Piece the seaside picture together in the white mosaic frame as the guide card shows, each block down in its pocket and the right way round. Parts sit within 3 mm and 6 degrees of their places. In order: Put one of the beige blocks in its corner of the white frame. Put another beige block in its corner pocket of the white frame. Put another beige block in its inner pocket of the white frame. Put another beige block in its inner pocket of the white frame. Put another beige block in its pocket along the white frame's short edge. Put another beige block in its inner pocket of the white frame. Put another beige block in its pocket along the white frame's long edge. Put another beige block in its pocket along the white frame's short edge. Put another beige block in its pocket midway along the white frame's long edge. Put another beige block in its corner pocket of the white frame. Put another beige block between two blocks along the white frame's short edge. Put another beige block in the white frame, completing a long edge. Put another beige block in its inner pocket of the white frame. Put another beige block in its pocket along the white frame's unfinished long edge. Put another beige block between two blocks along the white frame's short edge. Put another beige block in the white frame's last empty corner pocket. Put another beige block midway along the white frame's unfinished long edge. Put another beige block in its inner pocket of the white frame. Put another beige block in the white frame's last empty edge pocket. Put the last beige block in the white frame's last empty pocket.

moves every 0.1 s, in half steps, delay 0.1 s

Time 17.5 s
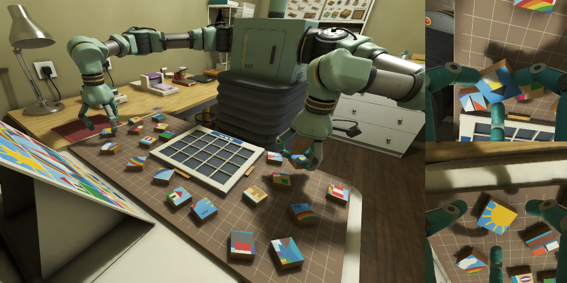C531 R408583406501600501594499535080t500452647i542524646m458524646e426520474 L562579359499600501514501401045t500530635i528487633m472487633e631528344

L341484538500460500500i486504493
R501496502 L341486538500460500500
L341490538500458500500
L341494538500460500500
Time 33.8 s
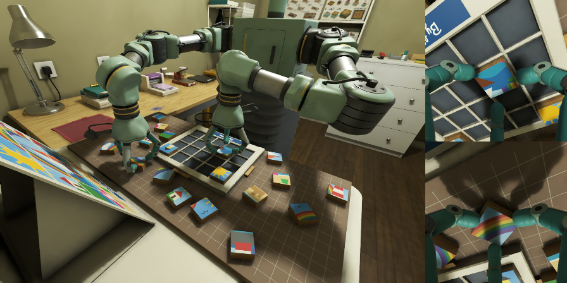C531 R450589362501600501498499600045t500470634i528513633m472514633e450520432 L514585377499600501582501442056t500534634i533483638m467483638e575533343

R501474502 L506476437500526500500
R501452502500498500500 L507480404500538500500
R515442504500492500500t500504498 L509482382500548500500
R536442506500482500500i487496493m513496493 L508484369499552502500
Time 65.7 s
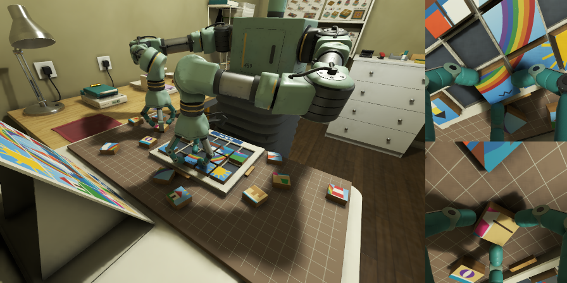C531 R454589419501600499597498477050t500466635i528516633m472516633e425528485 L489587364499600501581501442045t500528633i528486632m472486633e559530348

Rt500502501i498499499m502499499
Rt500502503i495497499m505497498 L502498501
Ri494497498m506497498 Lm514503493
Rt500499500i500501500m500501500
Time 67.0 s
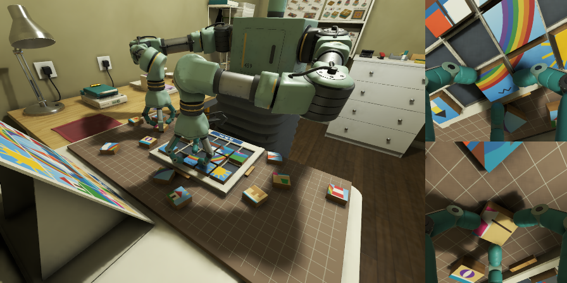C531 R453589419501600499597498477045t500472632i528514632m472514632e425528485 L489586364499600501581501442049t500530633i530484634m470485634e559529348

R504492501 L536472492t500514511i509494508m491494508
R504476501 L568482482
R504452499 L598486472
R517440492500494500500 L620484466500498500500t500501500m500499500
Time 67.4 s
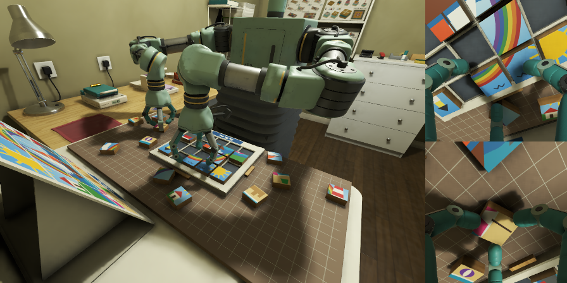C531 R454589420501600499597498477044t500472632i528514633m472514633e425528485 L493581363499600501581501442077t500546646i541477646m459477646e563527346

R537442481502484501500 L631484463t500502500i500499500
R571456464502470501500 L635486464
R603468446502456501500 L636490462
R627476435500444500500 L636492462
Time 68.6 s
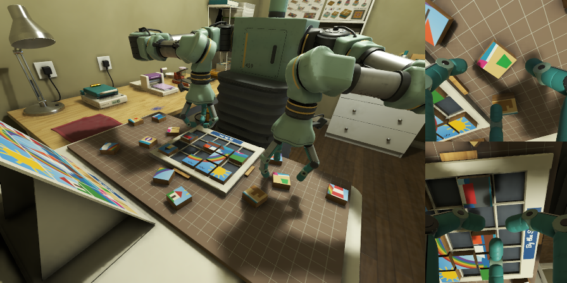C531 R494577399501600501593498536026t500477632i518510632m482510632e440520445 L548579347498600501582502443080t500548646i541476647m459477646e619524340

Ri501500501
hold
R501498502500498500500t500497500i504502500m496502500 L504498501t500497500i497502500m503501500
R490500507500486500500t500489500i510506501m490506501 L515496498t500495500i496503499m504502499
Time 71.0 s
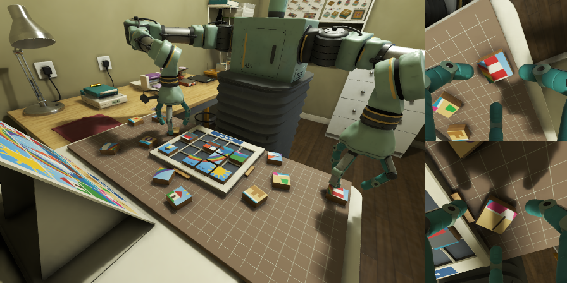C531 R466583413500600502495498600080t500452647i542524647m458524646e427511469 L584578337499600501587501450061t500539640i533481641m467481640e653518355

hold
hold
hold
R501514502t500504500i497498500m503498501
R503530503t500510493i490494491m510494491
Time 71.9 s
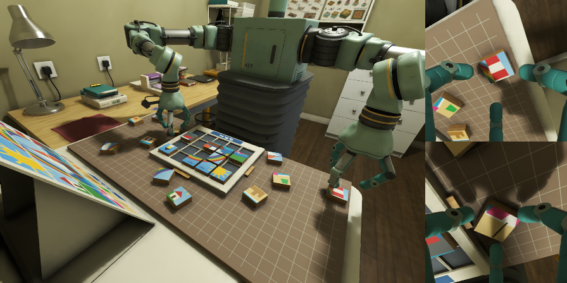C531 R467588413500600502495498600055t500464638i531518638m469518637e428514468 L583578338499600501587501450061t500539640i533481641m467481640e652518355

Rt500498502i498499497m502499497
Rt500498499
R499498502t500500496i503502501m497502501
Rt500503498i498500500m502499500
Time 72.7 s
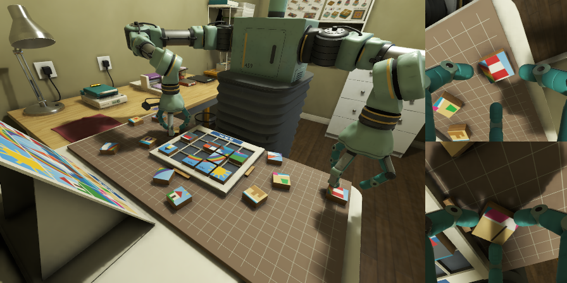C531 R467589413500600502495498600045t500470635i528515635m472514635e428515468 L583578338499600501587501450061t500539640i533481641m467481640e652518355

R499498504
Rt500504499i489496495m511497494
Rt500503499i490497495m510497495
R499498504t500501500i493499497m507499497
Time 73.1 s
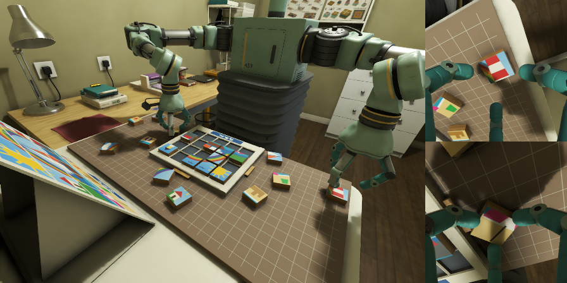C531 R467589413500600502495498600044t500471634i528514634m472513634e428515468 L583578338499600501587501450061t500539640i533481641m467481640e652518355

Rt500499500i495500498m505500498
Rt500498501i496501499m504501499
Rt500498501i497502499m503501499
Rt500501500i495499498m505499498 L499500502t500507506i507496506m493496506
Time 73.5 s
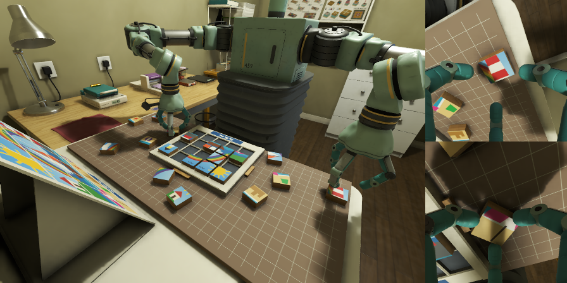C531 R467589413500600502495498600046t500470634i528514634m472514634e427515469 L583578338499600501587501450061t500539640i533481641m467481640e652518355

Rt500505498i491496496m509496496 L499504502500502500500t500509506i508495506m492495506
Rt500507497i489494494m511495494 L502512501500506500500
L502514501500508500500t500504502
Rm512496495 Lm499500501
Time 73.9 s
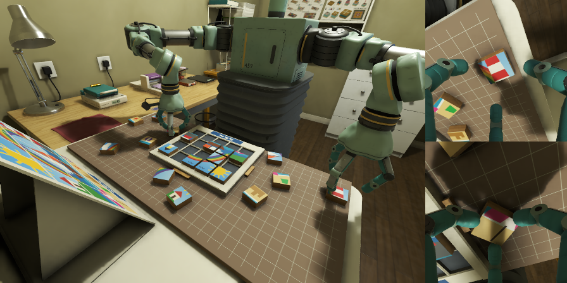C531 R467589413500600502495498600045t500471634i528514634m472514634e427515469 L583579338499600501586502449078t500547646i541476646m459476646e652519355

Rt500504499i488496495 L501504502
hold
hold
R499494502 L499498502
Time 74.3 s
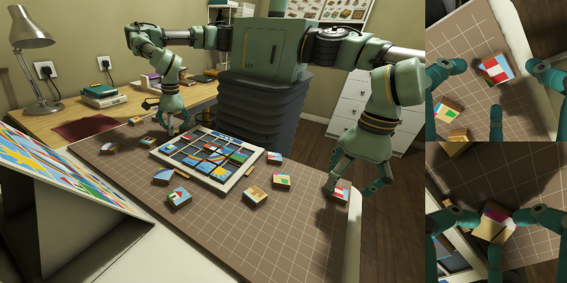C531 R467589413500600502495498600044t500471634i528514634m473514633e427515469 L584581337499600501585502447081t500548647i541476646m458476647e653519355

R499488502 L499502502500502500500
R499468502i487497495 L501506502500504500500
R504450501 L501510502500506500500
R519442493500492500500 L501510502500506500500
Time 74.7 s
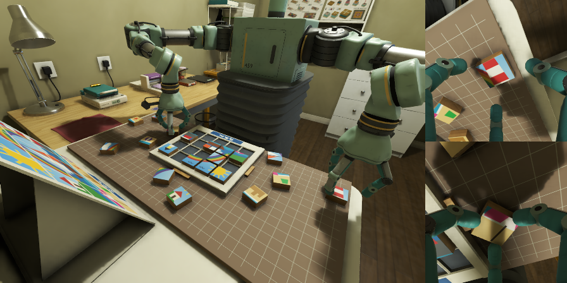C531 R467588413500600502495498600044t500471634i528514634m472514633e427514469 L584581337499600501584502446081t500548647i541476646m458476647e652519355

R543446481500482500500 L501508502
R578458462500468500500
R607468447500458500500
R626476436500450500500
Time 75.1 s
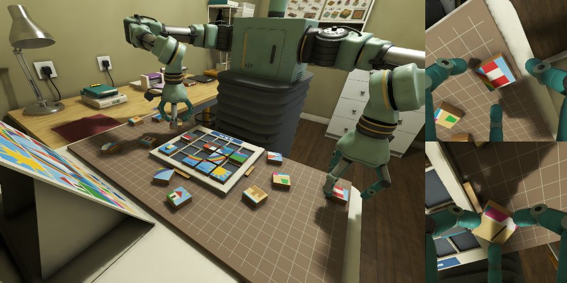C531 R472580410500600502488498599044t500472634i528514634m472514634e429509464 L584583337499600501583502444081t500548647i541476646m458476647e653520355

R634482432500446500500i489495495
R636488431498444499500m512497495
R636494431498444499500
R617498442498452499500
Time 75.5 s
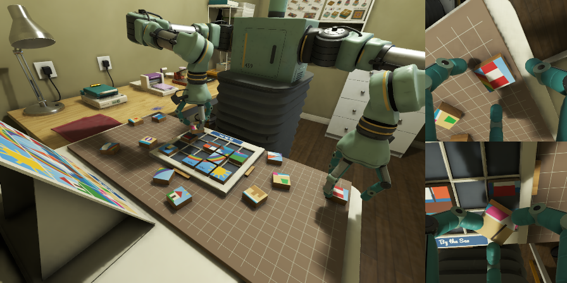C531 R490577401499600502464498593041t500475633i528512634m472512633e440506444 L584583337499600501583502444081t500548647i541476646m458476647e653520355

R575500463i488498495m511498495
R535500485
hold
hold
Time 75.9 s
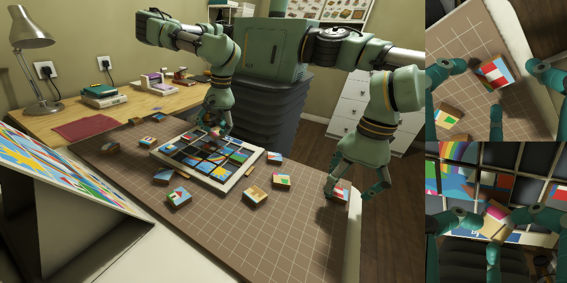C531 R507577392498600501442498582040t500475633i528511634m473511633e451506431 L584583337499600501583502444081t500548647i541476646m458476647e652520355

hold
hold
hold
hold
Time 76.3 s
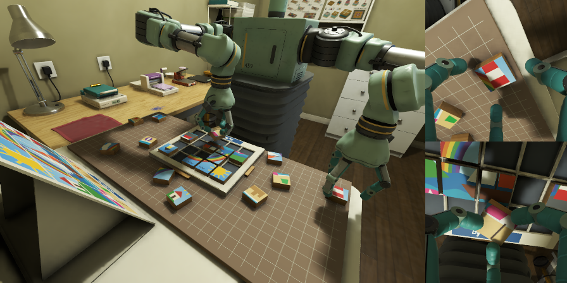C531 R508577392499600501442499581040t500475633i528511634m473511633e451506431 L584583337499600501583502444081t500548647i541476646m458476647e652520355

hold
hold
R521502492500490500500 L499514504t500497500i498501500m502501500
R548506478500480500500 L501530504t500490494i491506492m510505492
R590510455500464500500 L501536504t500488491i490506491m511506491
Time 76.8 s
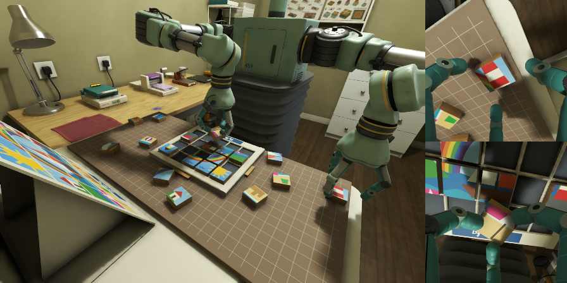C531 R508577392499600501441499581040t500475633i528511634m473511633e452506431 L584583337499600501583502444080t500548647i541476646m458476647e652520355

R617510440500452500500 L501530502t500488489i489506488m511506488
R619514441500452500500 Lt500494493i496502494m504502494
R597518451500460500500 L499506502t500498497i496502495m503502495
R560516472498476499500
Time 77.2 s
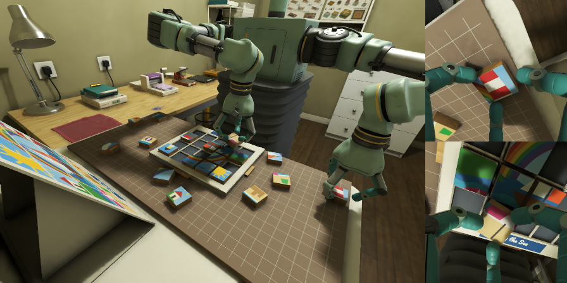C531 R521579385499600501427498569040t500475633i528511634m473511633e466506419 L584589338499600501583502444053t500535637i530483636m470483636e652521355

hold
Lt500499498
Lt500498500i498501499m502501499
Lt500498501i495503498m505503498
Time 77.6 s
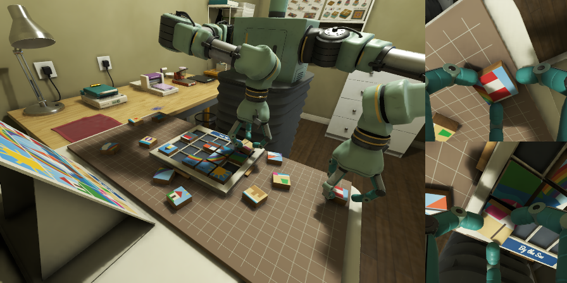C531 R531582380498600501418498558040t500475633i528511634m473511633e473508415 L584589337499600501583502444050t500534635i528484633m472484633e652522355

Lt500497502i493504497m507504497
Lt500497500i491504496m509504496
Lt500500498i500498500m501498500
hold
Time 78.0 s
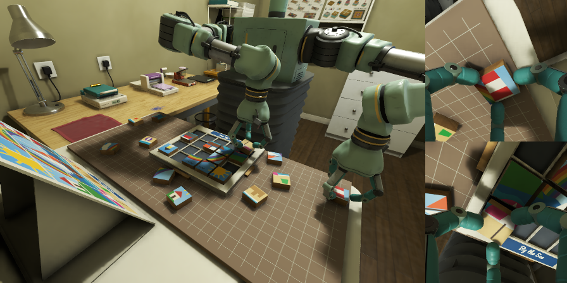C531 R532582380499600501418499558040t500475633i528511634m473511633e473508415 L584589337499600501583502444046t500531636i528486633m472486633e652522355

Lt500502498i500497500m501496500
Lt500501498i500498499m501498499
hold
Lt500500499i499499499
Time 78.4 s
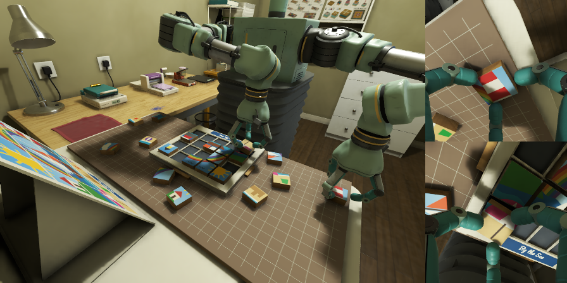C531 R532582380499600500418499558040t500475633i528511634m473511633e473508415 L584589338499600501583502444049t500532633i528484633m472483633e652522355

hold
hold
hold
Li498501500m501501500
hold
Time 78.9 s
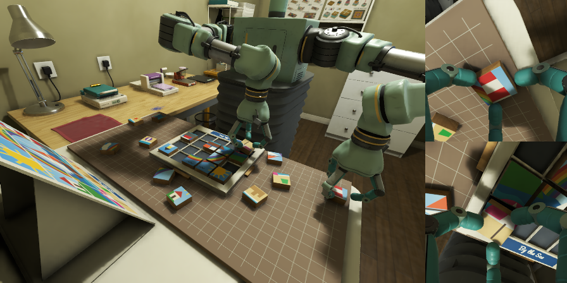C531 R532582380499600500418499558040t500475633i528511634m473511633e473508415 L584589337499600501583502444049t500532632i528483632m472483632e652522355

hold
Li498501500
hold
Lm501501499
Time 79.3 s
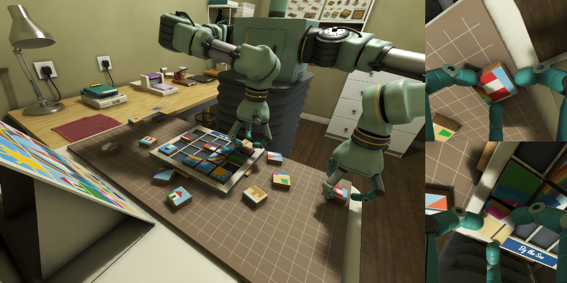C531 R532582380499600500418499558040t500475633i528511634m473511633e473508415 L584589337499600501583502444049t500532632i528483633m472483633e652522355

Li498501499
Lm502501499
Li499501499
hold
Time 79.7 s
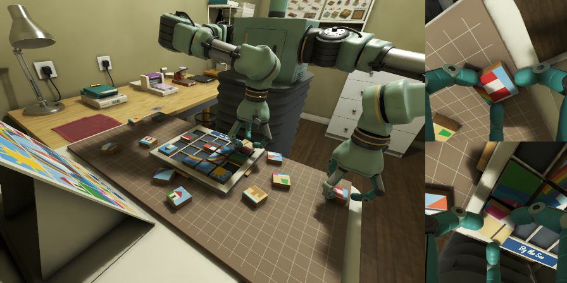C531 R532582380499600500418499558040t500475633i528511634m473511633e473508415 L584589337499600501583502444048t500532632i528484633m472484632e652522355

hold
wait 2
Lm503500500
hold
hold
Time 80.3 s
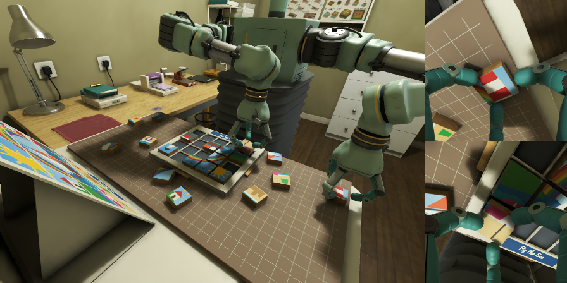C531 R532582380499600500418499558040t500475633i528511634m473511633e473508415 L584589337499600501583502444048t500532632i528484633m472484633e652522355

Li498500500
hold
hold
Li497500499
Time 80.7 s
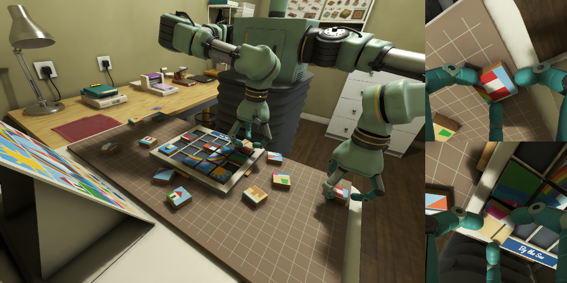C531 R532582380499600500418499558040t500475633i528511634m473511633e473508415 L584589337499600501583502444048t500532632i528484633m473484633e652522355

hold
Lm502500499
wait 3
Li497501499
Lm502501498
hold
hold
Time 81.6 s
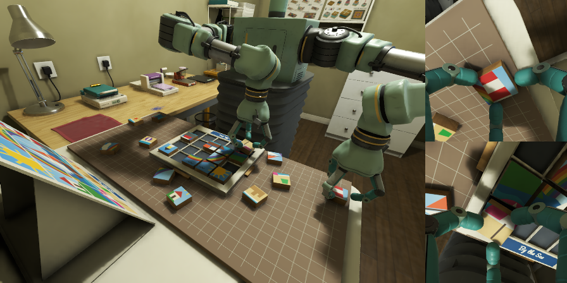C531 R532582380499600500418499558040t500475633i528511634m473511633e473508415 L584589337499600501583502444049t500532632i528484633m472484633e652522355

Li496500499m503500499
hold
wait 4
Li496501498
Lm504500500
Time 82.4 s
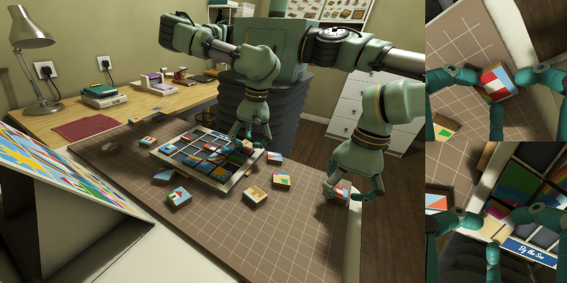C531 R532582380499600500418499558040t500475633i528511634m473511633e473508415 L584589337499600501583502444049t500532632i528484633m472484632e652522355

hold
hold
hold
hold
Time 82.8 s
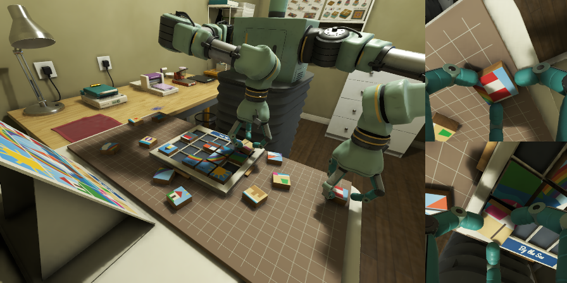C531 R532582380499600500418499558040t500475633i528511634m473511633e473508415 L584589337499600501583502444048t500532632i527484632m472484633e652522355

hold
Lm505500498
hold
Li497500499
hold
Lm505501498
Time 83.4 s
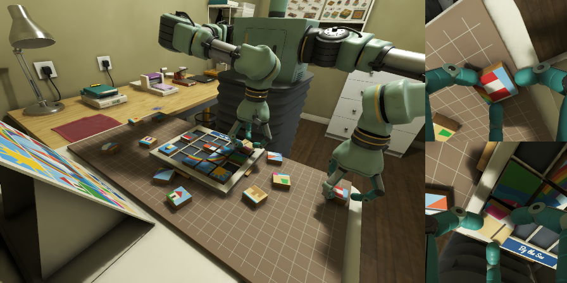C531 R532582380499600500418499558040t500475633i528511634m473511633e473508415 L584589337499600501583502444049t500532632i528484632m472484633e652522355

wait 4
Li496500499
hold
Li495501499
Lm504502498
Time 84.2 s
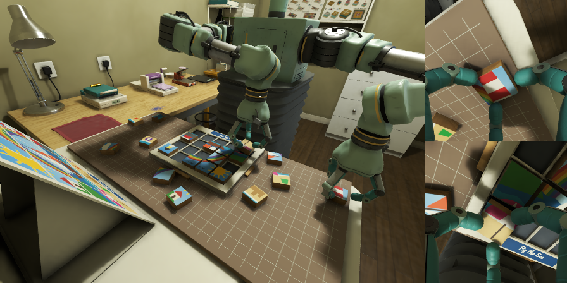C531 R532582380499600500418499558040t500475633i528511634m473511633e473508415 L584589337499600501583502444049t500532632i528484633m472484633e652522355

hold
hold
Lm505501498
Li495500498
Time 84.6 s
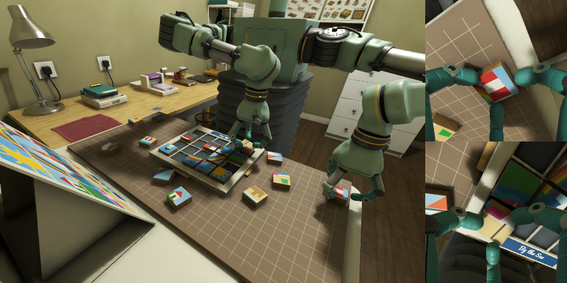C531 R532582380499600500418499558040t500475633i528511634m473511633e473508415 L584589337499600501583502444048t500532632i528484633m472485632e652522355

hold
Lm505500498
R499496504496500493500
R496494505488500484500
R494496507482500476500
R491496508477500472500
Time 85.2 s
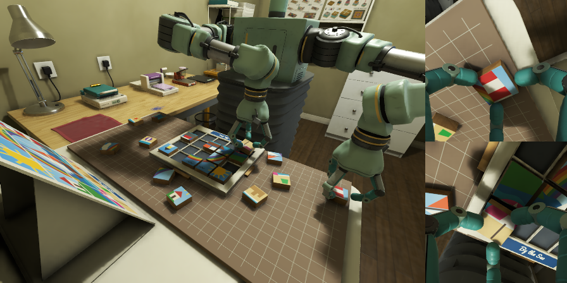C531 R532581380500600500418500558040t500475633i528511634m473511633e471509416 L584589337499600501583502444048t500532632i528484633m472485632e652522355

R493498509482500476500
Li495501497
hold
hold
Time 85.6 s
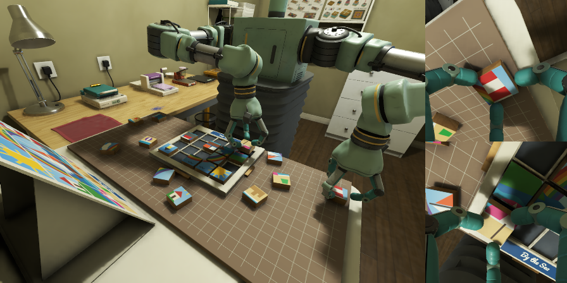C531 R531581380515598489420519557040t500475633i528511634m473511633e462514422 L584589338499600501583502444048t500532632i528484633m472485632e652522355

Lm506499499
hold
hold
hold
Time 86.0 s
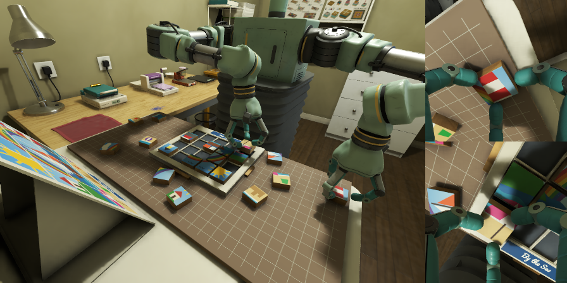C531 R531581380515598488420519556040t500475633i528511634m473511633e461514422 L584589337499600501583502444049t500532632i528484632m472484633e652522355

R501506504498502499500 Lm506501498
R501516502499502498500 Li494501499
R499520502
R499520502 Lm506502497
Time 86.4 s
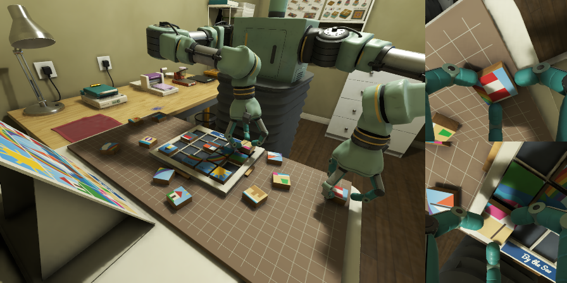C531 R531582380516598488420520557040t500475633i528511634m473511633e461515422 L584589338499600501583502444049t500532632i528484632m472483633e652522355

R499514502
R499512504
hold
Lm506502498
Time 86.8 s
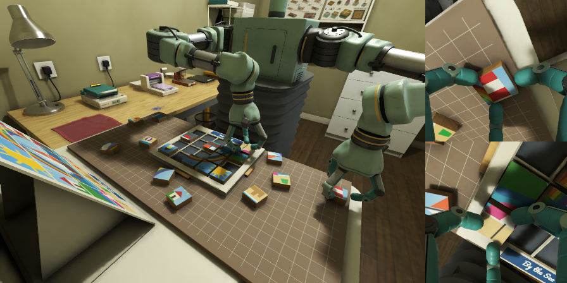C531 R531585380517598488421521557040t500475633i528511634m473511633e461518423 L584589337499600501583502444049t500532632i528484633m472484633e652522355

R499500502
hold
hold
hold
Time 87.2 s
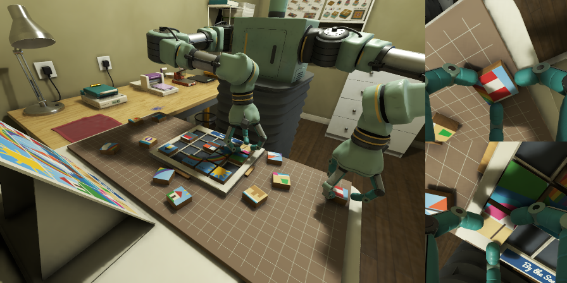C531 R531586380516598488421521557040t500475633i528511633m473511633e461518423 L584589338499600501583502444048t500532632i528484633m472484633e652522355

hold
hold
Li494501497
Lm507500498
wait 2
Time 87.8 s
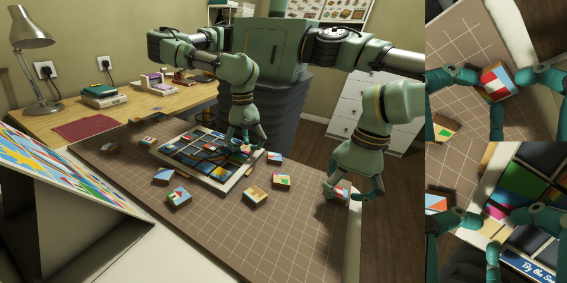C531 R531586380516598488421520557040t500475633i528511633m472511633e461518423 L584589338499600501583502444048t500532632i528484633m472484633e652522355

hold
Li493501498
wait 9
Lm507501497
hold
hold
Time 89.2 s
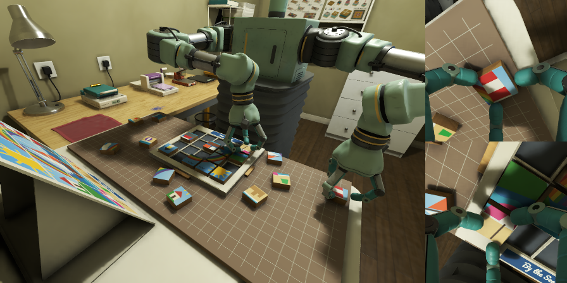C531 R531586380516598488421520557040t500475633i528511633m472511633e461518423 L584589338499600501583502444048t500532632i528484633m472484633e652522355

Li492502497
hold
Ri490497496m511497495 Lt500499500i494501498m505501498
Rt500498503i492499499m508499499 Lt500491500i498500499m502500499
Rt500489509i502504507m498504507 Lt500499501i497501499m503501499
R501496502t500481513i511509512m489509512 Lt500498499i493503497m507504497
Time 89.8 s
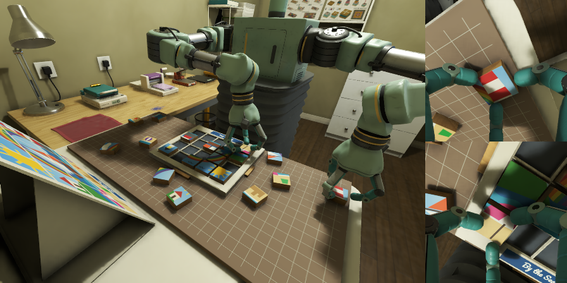C531 R531586380516598488421520557040t500475633i528510633m472510633e461518423 L584589338499600501583502444047t500530632i528484633m472484633e652522355

R501492504t500480510i516512512m485512511 Lt500498498i489506495m511506495
R501484504i518515511m487511507 Lt500495497i488506494m512506494
R497474503t500491503i519516509m494506503
R483474501500504500500t500498501i521518507 L499496502
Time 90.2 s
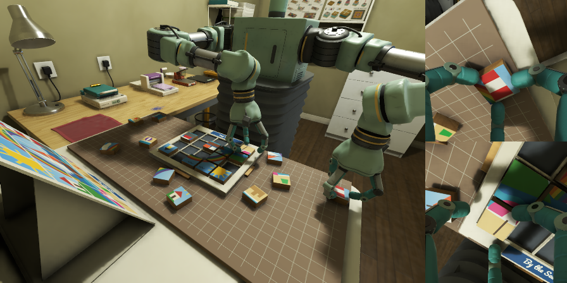C531 R531584380516598487420521557063t500456646i529512641m461520645e461517422 L584589338499600501583502444044t500528632i528486632m472487632e652522355

R463480500502510501500t500500499i520518504 L499492502
R437490503504516501500t500501499i512510501m501500500 L499476502
R409490505503522503500i501503499 L499452504
R388488505505528506500i495496498 L485442510498512499500
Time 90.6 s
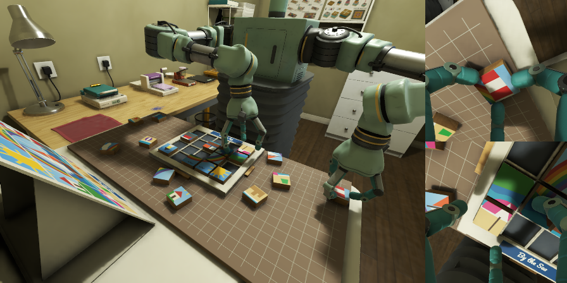C531 R529581380515598487422520559086t500452647i549529649m458524647e459514424 L584589337499600501583502444044t500528632i528486632m472487632e652521355

R377486506505530506500i492494498 L463444521498530499500
R376486506505532506500i494495499 L426458539500562500500
R374488503505530504500 L391470554500590500500
R374490503505530504500i498498500 L364478567500612500500
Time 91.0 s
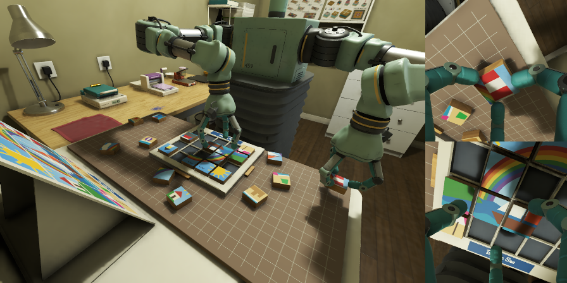C531 R509579380511599488432516572082t500452647i543526647m458524647e449511433 L579580340499600501575501434044t500528632i528486632m472487632e649520352

R374492503507530504500 L354484573500624500500
R376492506507532504500 L351486576500626500500e333492444
R376494506507532504500 L351488576500628500500
R376494504505530504500 L351488576500626500500
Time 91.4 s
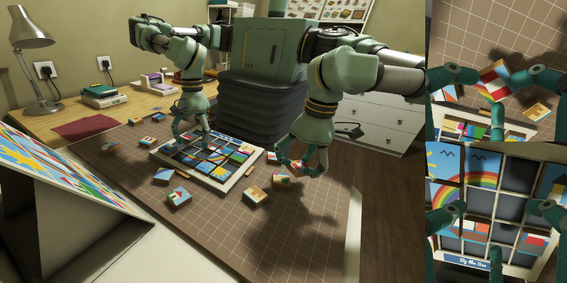C531 R491578380507599489444513582080t500452647i542524647m458524647e442509442 L560578348499600501528501404044t500528632i528486632m472487632e627521342

R376498504505530504500 L349490575500628500500
R376498504505530504500 L349494575500628500500
R376500506507530504500 L349498575500628500500
R376502506507530504500 L351500576500626500500
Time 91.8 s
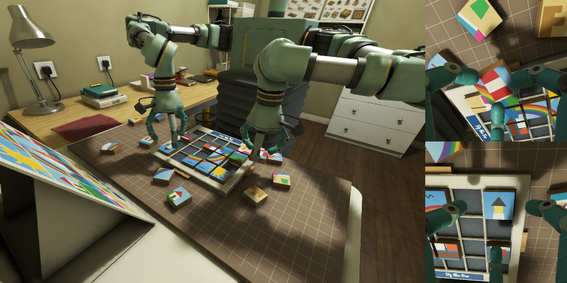C531 R468578380504600492460509591080t500452647i542524647m458524647e437508448 L533577361501600501451502413044t500528632i528486632m472487632e598518338

R376504506507530504500 L351502576499626502500
R376506504508532502500 L351504576499628502500
R376506504506532502500 L352506574499628502500
R376508504506532502500 L352508574499628502500
